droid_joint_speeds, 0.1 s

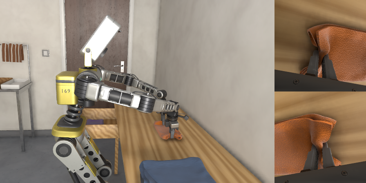R joints 79 14 -99 61 -91 64 -135, 557 -46 790, 10 17 -98, 5 -98 -17, 11. L joints 75 29 -90 72 82 -68 44, 551 141 795, 11 -15 -98, 2 -99 16, 9. Torso joints 376. Base. Camera 171 -1209 1363, 13 96 -24, 99 -12 5

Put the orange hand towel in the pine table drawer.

[0.00, 0.00, 0.00, 0.00, 0.00, 0.00, 0.00, 0.94, 0.00, 0.00, 0.00, 0.00, 0.00, 0.00, 0.00, 0.95, 0.000, 0.000, 0.000, 0.00]
